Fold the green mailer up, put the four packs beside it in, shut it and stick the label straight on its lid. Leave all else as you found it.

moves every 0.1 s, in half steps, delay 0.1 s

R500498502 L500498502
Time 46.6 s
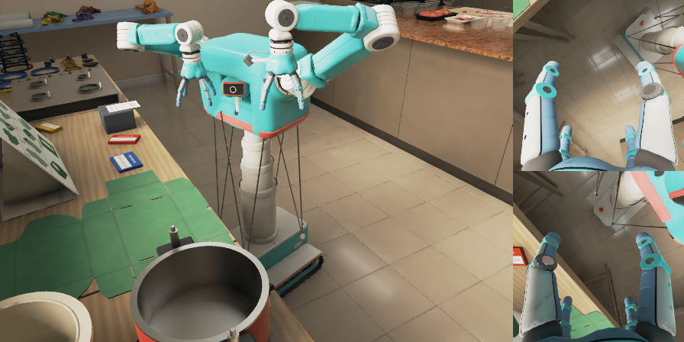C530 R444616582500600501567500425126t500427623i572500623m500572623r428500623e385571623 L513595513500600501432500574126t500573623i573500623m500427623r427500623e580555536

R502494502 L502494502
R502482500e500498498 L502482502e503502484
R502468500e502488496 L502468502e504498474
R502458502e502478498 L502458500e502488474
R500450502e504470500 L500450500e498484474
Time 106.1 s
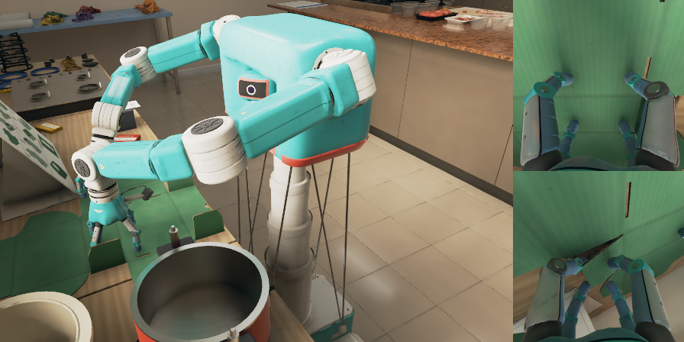C530 R383646482476587456447451431040t500473623i526500623m500526623r475500622e402584575 L414649432501600500594499465096t500555623i554500623m500446623r444500623e478577406

R497484492499528482500
R498474494499518486500r497500501
R505464486499498490500t500501499r495500502 Lr508500501
R510460475500478494500t500502499r494500502
R517462463500468498500r496500501
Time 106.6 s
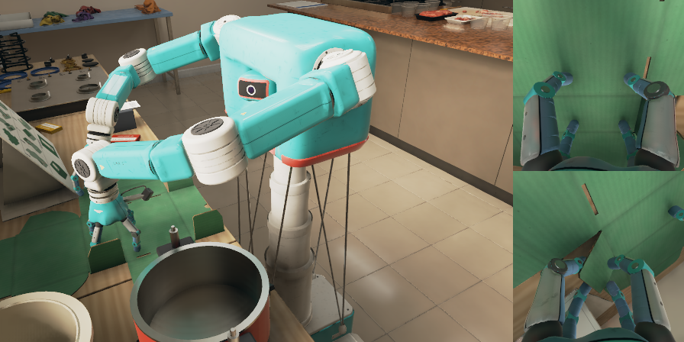C530 R384642479480589460429459443041t500471624i526500623m500526623r477500622e402584571 L414649432500600500594500465095t500554623i554500623m500446623r445500623e478577405

R524468450500464500500t500502499 Lt500496500
R528480444500464500500t500502499 Lr509500501
R530494440500468498500t500502499
R528512444500478498500e510504445 L504524504
R524524448500488500500 Lt500497501
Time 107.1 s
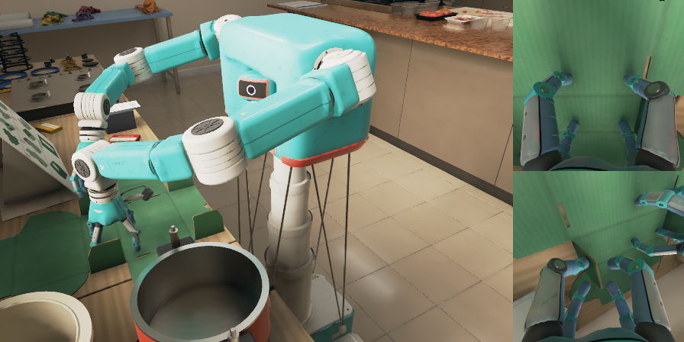C530 R392636464496590456452460422039t500473623i526500623m500526623r474500623e402581557 L414649432500600500594500465094t500553623i554500623m500446623r445500623e478577405

R517534461500494500500 Lr509500501
R512538471
R507534483
R503524492 Lt500498500r509500501
R500512498t500500501
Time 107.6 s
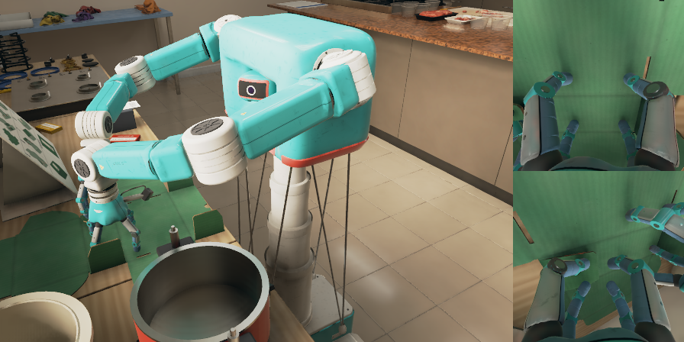C530 R396644456498590456455460420038t500474623i526500623m500526623r473500623e405585550 L414649432501600500594499465094t500553623i554500623m500446623r445500623e478577406

R498502500
R498486500t500498501 Lr510500501
R496466502t500497501 L504522504
R493446509500496496500 L504512504t500499501e502500498
R491432515501492492500 L504498504i501500500
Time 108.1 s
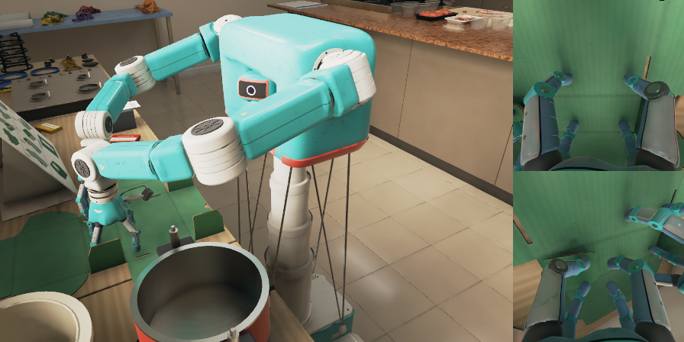C530 R396641456498590456455460420039t500474623i526500623m500526623r473500623e405584550 L414649431500600500594500465094t500553623i554500623m500446623r445500623e478577405

R489420519503490490500 L504484504
R493420519505488490500 L504472504t500501500r506500500
R497448512504492494500 L504476502i500500499r496500499
R500482506 Lt500502499r493500499
Li499500500r492500499
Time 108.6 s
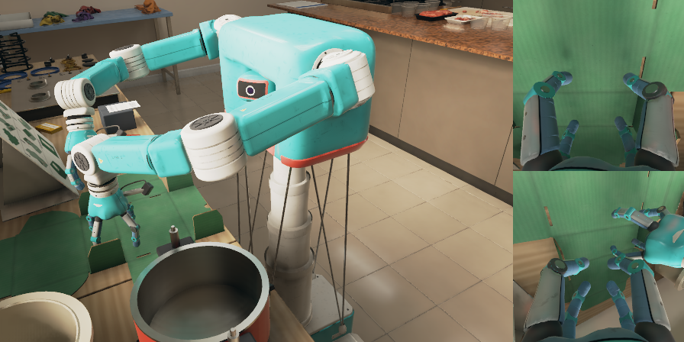C530 R394624460509590458459465416040t500473623i526500623m500526623r473500623e402576553 L415646432500600500593500464094t500553624i555500623m500446623r454500624e479574404

hold
Lr497500500
hold
R502498502 L500496500
R504498502
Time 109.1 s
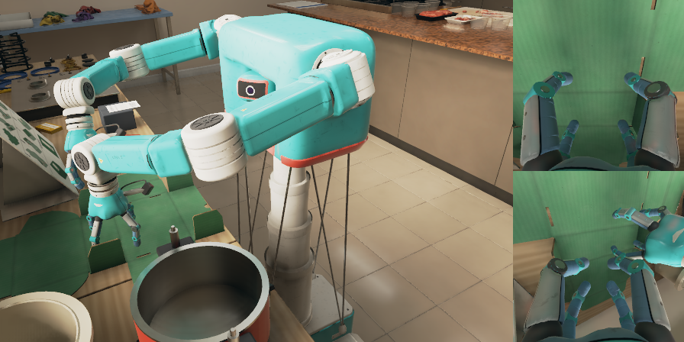C530 R393624460509591458459465416040t500473623i526500623m500526623r473500623e402575553 L415646432500600500593500464095t500554623i554500623m500446623r446500623e479574404

L502496502
hold
hold
hold
R503494534509520491500e492484521 L509488509500520500500
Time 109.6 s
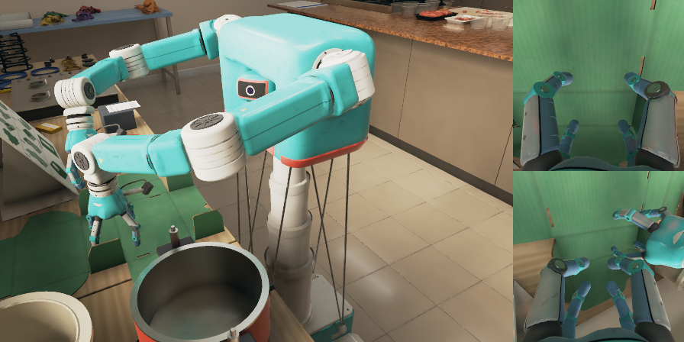C530 R394624460509591458459465416040t500473623i526500623m500526623r473500623e402576553 L415646432500600500593500464095t500554623i554500623m500446623r446500623e479574404

R505490566521540484500e487476541 L517480519500540500500
R508488584527552480500 L522482522498556500500
R512492585528556478500 L524492524498568502500
R512500579525560480500 L526496524500572502500e505492492
R513504571521564484500 L526498524500574500500
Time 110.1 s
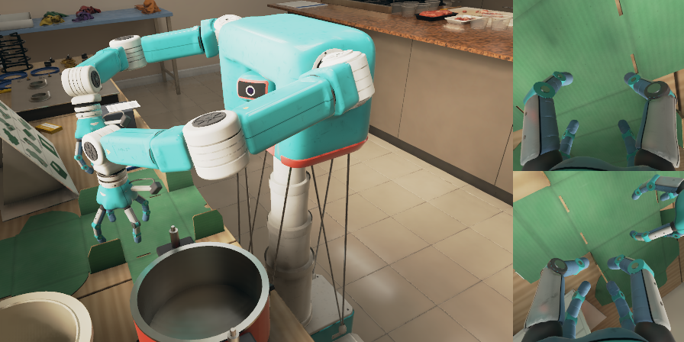C530 R396623481509596475419493441040t500473623i526500623m500526623r473500623e399570566 L420643437500600500562500421095t500554623i554500623m500446623r446500623e480572401

R517508565517566489500 L526498526498574500500
R518512559513568491500 L526500526498574500500
R518514555514568493500 L522504522498572500500
R518516555514568493500 L519510519498564500500
R518518553514568493500 L515524515500540500500
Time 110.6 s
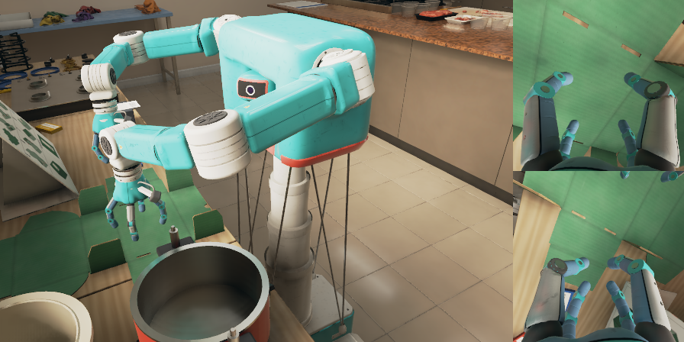C530 R400626496505598483400504494040t500473623i526500623m500526623r473500623e399570576 L425644443500600500504500400095t500554623i554500623m500446623r446500623e481571401

R514524551514566493500 L509534511
R506538550510550495500 L504536506e498516506
R500550552506530496500e507514540 L502528502
R491560547 L504522500
R485564537
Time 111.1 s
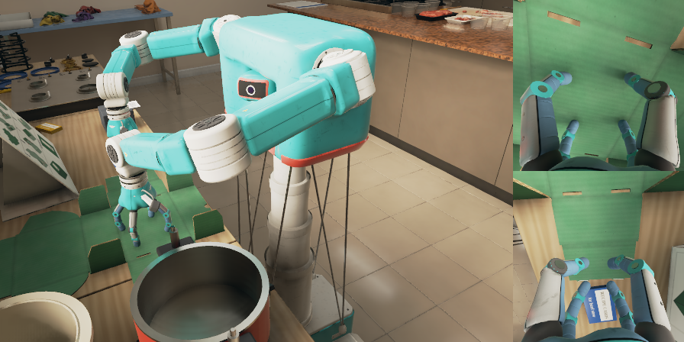C530 R402637510504599490408507539040t500473623i526500623m500526623r473500623e400573585 L427649445501600500492500400095t500554623i555500622m500446623r446500623e480574402

R484556529500500500500
R486542525 Li498500502
R482524531
R479508538
R479502540 Lt500500501
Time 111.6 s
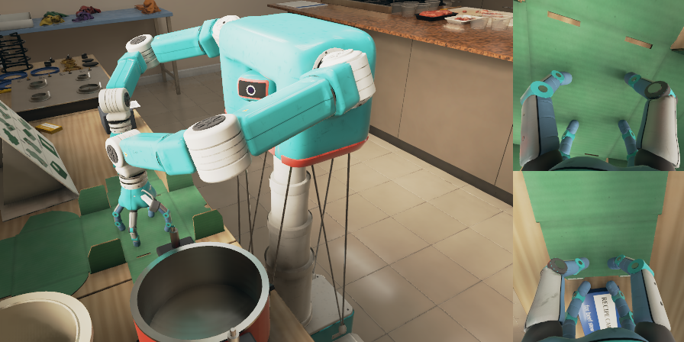C530 R398648519504599490408507539039t500473623i526500623m500525623r474500623e403578593 L427649445501600500492500400095t500554623i555500622m500446623r446500623e480574402

R481500538m500502501 Lm500501501
R488500525m500503501 L504522500i497500503r500500501
hold
Lt500499500
Rm500503500 Li497500502
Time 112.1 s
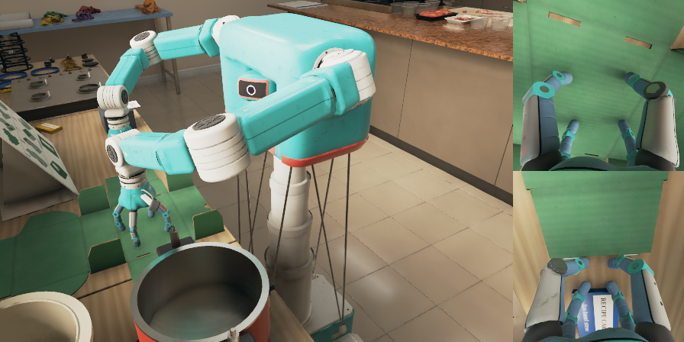C530 R395649526504599490408507539040t500473623i526500623m500526623r474500623e405576599 L427649445501600500492500400095t500554624i555500623m500446623r446500623e480574403

hold
hold
R498498498 Li496500502
R498498496
hold
R498498498m500499500
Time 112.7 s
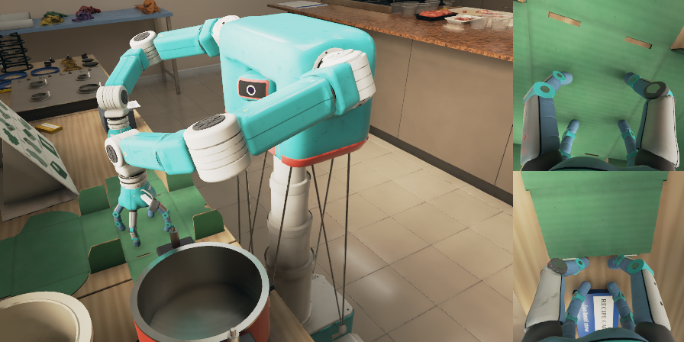C530 R394649526504599490408508539042t500473623i526500623m500528623r474500623e405577599 L427649445502600500492500400095t500554623i555500623m500446624r446500623e480574402

hold
Lm500501500
R493496490500488498500m500499500 Lt500500499
R482494471498468494500 Li495500501
R479496461495462492500 Lm500501499
R487504465496470494500 Lt500501500
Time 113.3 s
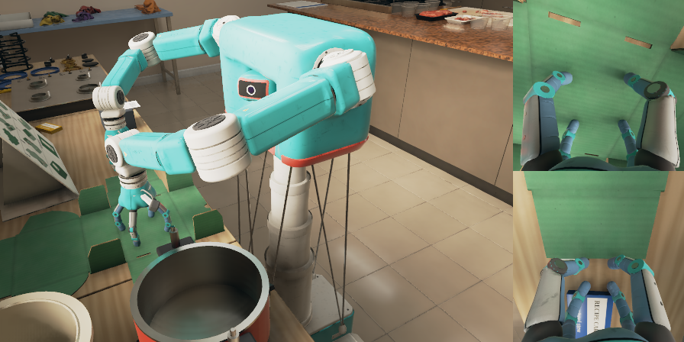C530 R393648523507599490405510528041t500473623i526500623m500527623r474500623e404577596 L427649445502600500492500400094t500554623i555500623m500446623r446500623e480574402

R498508474498484496500 Li495500502
R504506478500494498500 Lm500499500
R509506481 Li495500502
R509504483
R507504487m500502502 Li494500502
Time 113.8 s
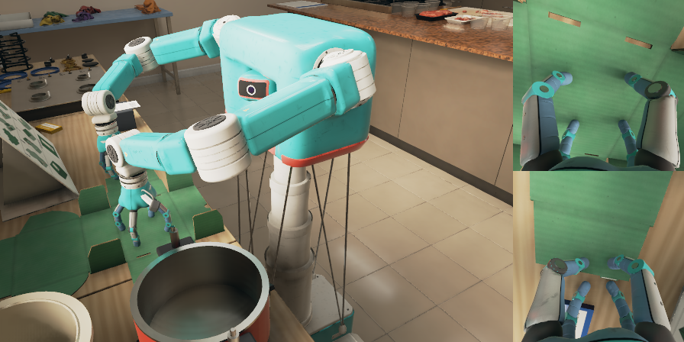C530 R392649516512599490402513514039t500473623i526500623m500525622r474500623e402579589 L427649445501600500492500400095t500555623i555500623m500446623r445500623e480574402

hold
Rr499500501
Rm500501502
Lr501500500
R503504490491498493500e500502502
R499502488481498481500 Li494500503
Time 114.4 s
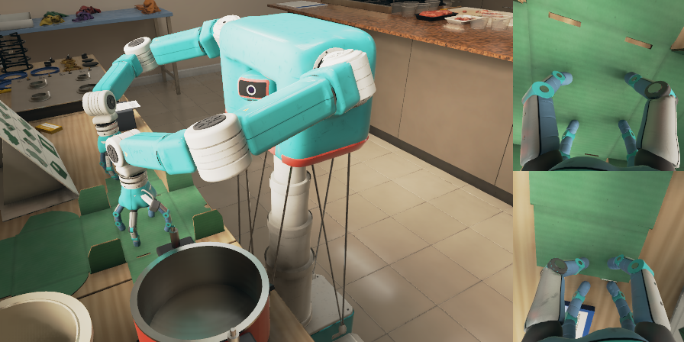C530 R392649515511599491402512515040t500473623i526500623m500527623r473500623e402579588 L427649445501600499492500400096t500555623i555500623m500446623r445500623e480574402

R499500490470498476500m500501502
R501498492464500479500
R504498494465498491500r501500500
R508498493469498508500 Li492500502
R510498493474502522500 L504522502
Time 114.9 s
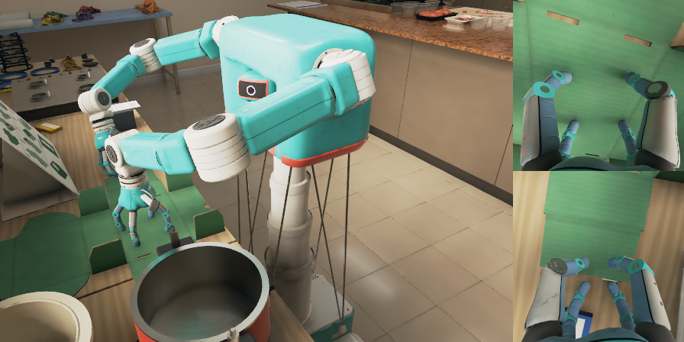C530 R392647515523592468404528510042t500473623i526500623m500528624r473500624e405582597 L427649445502600499492500400096t500555623i556500623m500446623r446500623e480574402

R509498491478506528500m500498500 Li491500502r500500501
R509496489484516525500m500495499r498500500
R509496487485524519500m500494498 Li491500502
R505498490491532513500 Li490500502r500500501
R501498492494536504500
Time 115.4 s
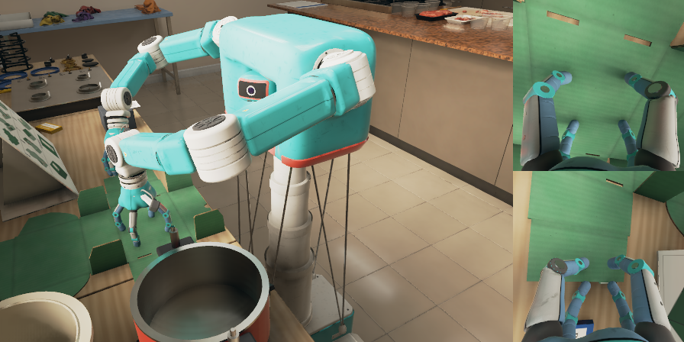C530 R393647513498587452402508518042t500473623i526500623m500528624r473500623e409582607 L427649445502600500492500400096t500555623i556500623m500446623r446500623e480574402

R501500488496538500500m500500499
R503500486498538498500r502500500
R505498484498540500500 Li489500502
R509492481496542506500r505500501 L502522502502500504500
R514474477493526515500r507500500 Li489500501
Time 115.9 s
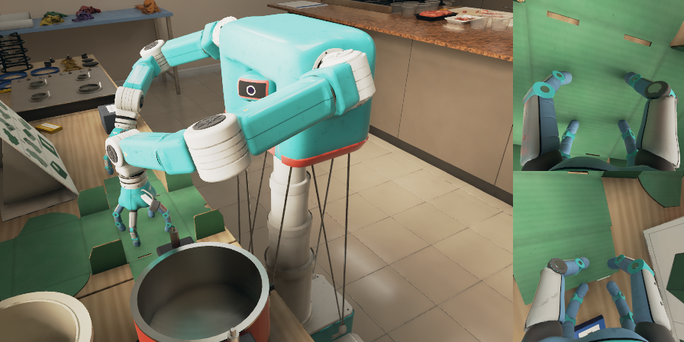C530 R391646513475587457416503554040t500473623i526500623m500527623r468500623e410588606 L427649445502600499492499400096t500555623i556500623m500446623r446500623e480574402

R520448474490494523500r509500500e498492498 Li488500501
R530428466490466523500r513500498
R537418455490446521500r516500497 Li487500501
R540422443493434511500r518500496
R537432435498430498500r516500496 L502522504i487500502r499500501
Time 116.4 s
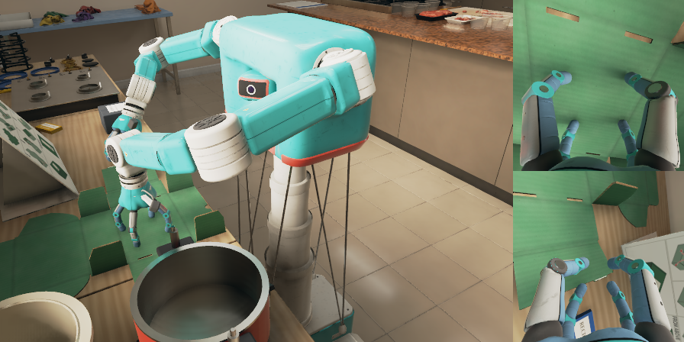C530 R397630506471578445406488533040t500473623i526500623m500527623r470500624e408579606 L427649444501600499492499400096t500555623i556500623m500446623r446500623e480574402

R533452435507436491500 Li487500502
R528478442517450489500
R522502452523466490500r503500500
R519518460528478494500r500500501 Li486500502
R516526469530486496500r498500501
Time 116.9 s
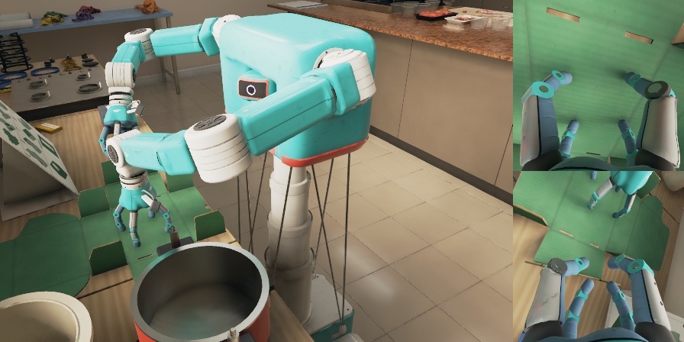C530 R405622492502585448401494488041t500473623i526500623m500527623r481500621e402572591 L427649444501600500492500400096t500555623i555500623m500446623r446500623e480574402

R512528473528492500500r496500501e490494425
R508522479520496500500r496500501e494492446
R503510492510498501500r495500501e498496474 Li485500502
Rr495500501
R498500500r495500501
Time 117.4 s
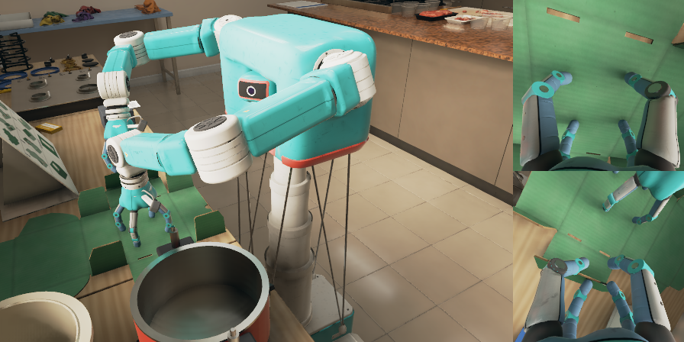C530 R408628486506594467402499479041t500473623i526500623m500527623r477500622e399571575 L427649444501600500492500400096t500555623i555500623m500446623r445500623e480574402

Lr501500500
Rt500499500i502500500m500501500r496500500 Li485500502
R493490509488504501500t500490500i510500500m500510500r487500500 Lr501500500
R486476523474508502500t500486500i515500500m500515500r480500499
R479468540466516503500r480500499 Li484500502
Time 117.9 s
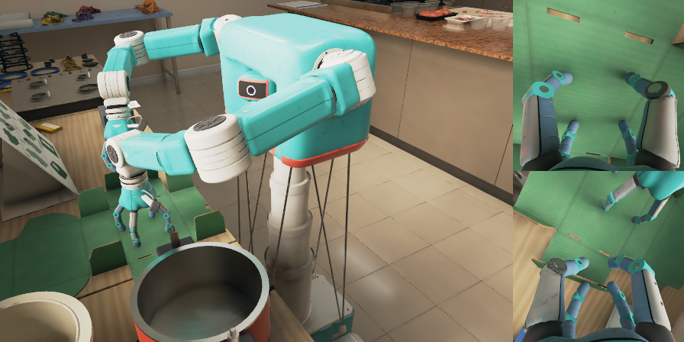C530 R407628487505593464402498480044t500471623i528500623m500528623r470500623e399571577 L427649444502600500492500400096t500555623i555500623m500446623r445500623e480574402

R476466550464522503500i509500500r485500498
R478476550481526489500r491500499
R483492545503528466500t500499500r497500499
R487502541516530453500r506500501 Li484500502
R485506543520530448500r508500501
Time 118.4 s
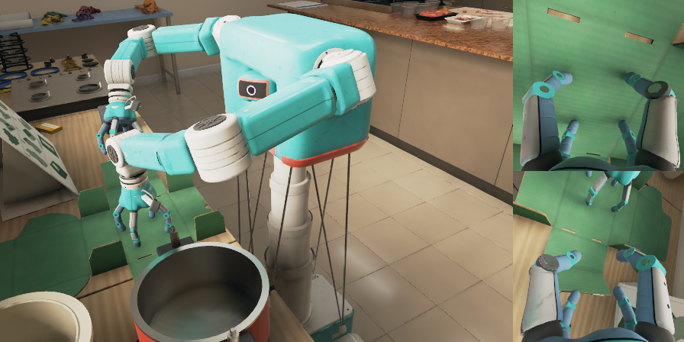C530 R402621499503584447400505502069t500459623i541500623m500541623r449500622e403570598 L427649444502600499492500400096t500555623i555500623m500446623r445500623e480574402

R482510550513524455500r508500501
R474512560504514468500r505500501 Li483500502r502500501
R469520569494506478500
R465530569487502487500
R472546552483500491500
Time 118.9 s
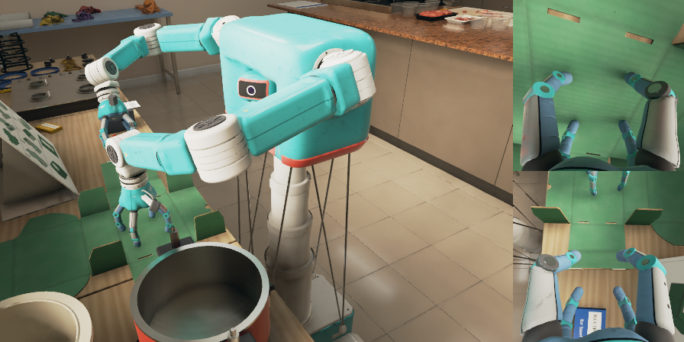C530 R398625514524583451410539521069t500459623i542500623m500542623r457500623e407571608 L427649444502600500492500400096t500555623i555500623m500446623r445500623e480574402

R482562527485500493500e518534521
R492568507487500493500e510538505
R498564498490500495500
R500542498494500496500
R500516498 Lr503500501
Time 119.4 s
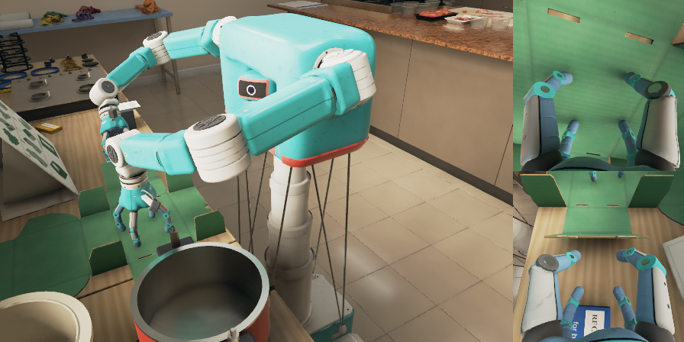C530 R394640521530574440413547516069t500459623i542500623m500542623r458500623e412581613 L427649444502600499492500400096t500555623i555500623m500446623r445500623e480574402

Li482500501
hold
hold
R509502481498500500500
R521508454496500498500
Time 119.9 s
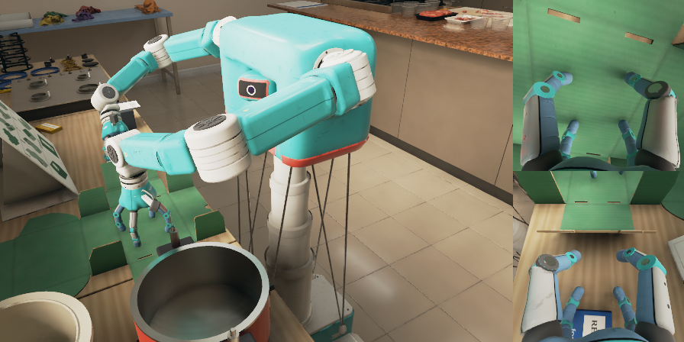C530 R394642520530573439414548515069t500459623i542500623m500542623r458500623e412582613 L427649444502600499492500400096t500555623i555500623m500446623r445500623e480574402

R529510438494500496500
R531510435492500495500 Lr504500501
R528508442485500493500
R524504448481500489500 Li482500501
R523504454483500491500t500499500
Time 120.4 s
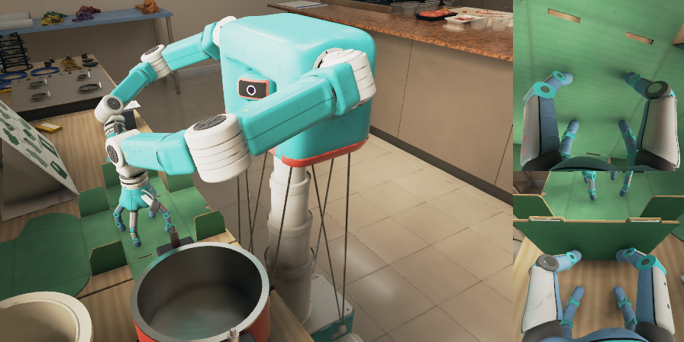C530 R402645504533566432416553510069t500459623i541500623m500542623r459500623e411590605 L427649444502600499492500400096t500555623i555500623m500446623r445500623e480574402

R523502456488500495500
R519500464492500497500 Lr505500501
R514498473496500496500
R508490479496500496500i502500500r497500500
R507478485496500498500
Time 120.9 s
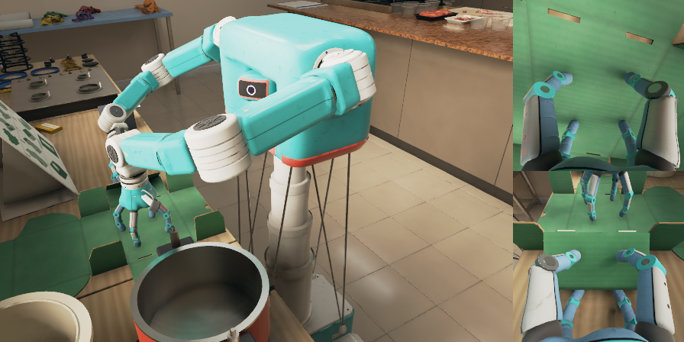C530 R407644495536558427419558506070t500458623i541500623m500542623r459500623e411596600 L427649444502600499492500400096t500555623i555500623m500446623r445500623e480574402

R505470488496500498500r499500500
R505466488496498498500r501500500e492484497 Li481500501
R505464484502500500500i501500501
R504466478508500503500m500498501r502500500 Lr506500501
R504470474513500507500m500497501
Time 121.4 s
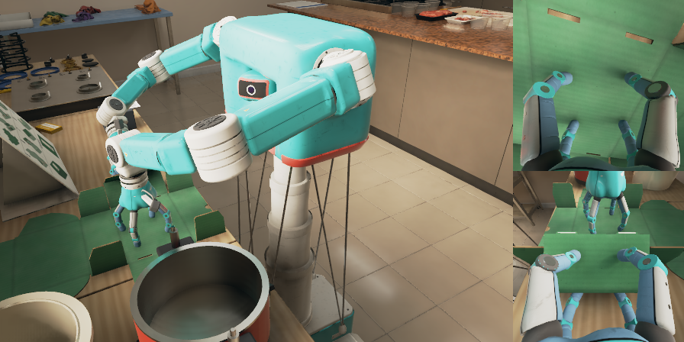C530 R408636491536557426419558505072t500458623i543500623m500543623r457500623e409593599 L427649444502600499492500400096t500555623i555500623m500446623r445500623e480574402

R506472469515500507500i499500500r503500500
R507476465517500507500m500497500
R509482465517500509500
R510486467515500507500i499500500m500498499
R510490471510500505500
